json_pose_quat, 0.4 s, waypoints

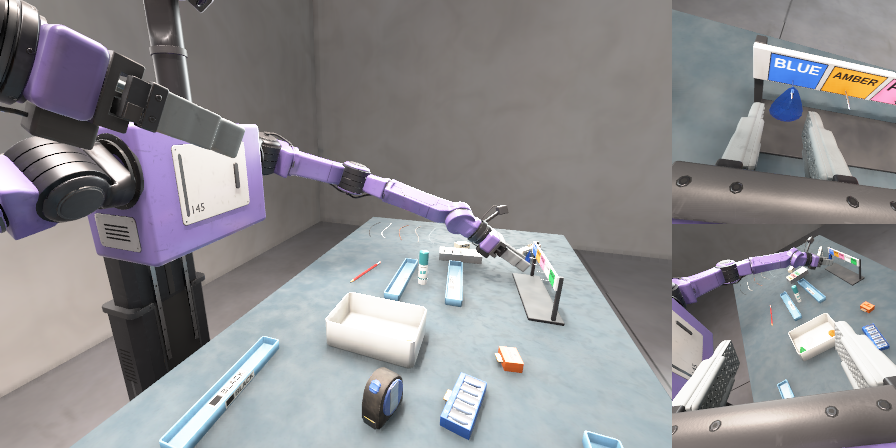R 368 -273 1228, 20 91 -36, 94 -28 -20, 94. L 770 443 857, 84 3 -55, 4 -100 1, 39. Base. Camera 616 -519 1223, -37 88 -28, 92 38 -2
{"right": {"position": [0.368, -0.273, 1.228], "rotation": [0.401, -0.694, -0.444, -0.401], "gripper": 0.094}, "left": {"position": [0.770, 0.443, 0.857], "rotation": [0.004, -0.880, -0.022, -0.475], "gripper": 0.039}, "base": [0.000, 0.000, 0.000]}

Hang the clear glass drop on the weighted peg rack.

{"left": {"position": [0.771, 0.443, 0.857], "rotation": [0.004, -0.879, -0.022, -0.476], "gripper": 0.044}}
